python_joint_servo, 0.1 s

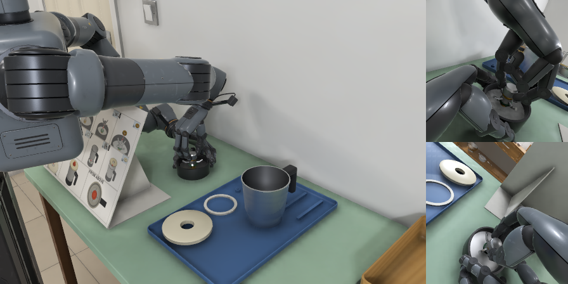R joints 83 -3 -84 57 113 -99 -125, 419 137 64, 2 -1 -100, -93 -35 -1, 18, tips 17 31 123, 25 67 125, 6 66 124, -14 43 56. L joints 46 77 -104 108 39 31 75, 422 151 24, -27 -79 -55, -92 38 -10, 92, tips 16 7 123, 29 -105 124, 6 -99 125, -13 -42 56. Torso joints 675. Base. Camera 140 -845 618, 29 84 -45, 94 -35 -4
right.servo_j([1.442, -0.052, -1.459, 0.998, 1.964, -1.727, -2.187])
right.gripper.move(0.018)
right.move_thumb(0.017, 0.031, 0.123)
right.move_index(0.025, 0.067, 0.125)
right.move_middle(0.006, 0.066, 0.124)
right.move_ring(-0.014, 0.043, 0.056)
left.servo_j([0.809, 1.352, -1.807, 1.885, 0.677, 0.543, 1.313])
left.gripper.move(0.092)
left.move_thumb(0.016, 0.007, 0.123)
left.move_index(0.029, -0.105, 0.124)
left.move_middle(0.006, -0.099, 0.125)
left.move_ring(-0.013, -0.042, 0.056)
torso.move(0.675)
base.move(0.000, 0.000, 0.000)

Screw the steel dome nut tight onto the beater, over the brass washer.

right.servo_j([1.392, 0.127, -1.425, 1.178, 2.049, -1.488, -1.783])
right.gripper.move(0.004)
right.move_thumb(0.018, 0.042, 0.120)
right.move_index(0.024, 0.059, 0.123)
right.move_middle(0.006, 0.059, 0.122)
right.move_ring(-0.013, 0.043, 0.057)
left.servo_j([0.808, 1.347, -1.807, 1.887, 0.679, 0.533, 1.312])
left.gripper.move(0.078)
left.move_thumb(0.018, -0.020, 0.124)
left.move_index(0.028, -0.094, 0.127)
left.move_middle(0.006, -0.090, 0.125)
torso.move(0.674)
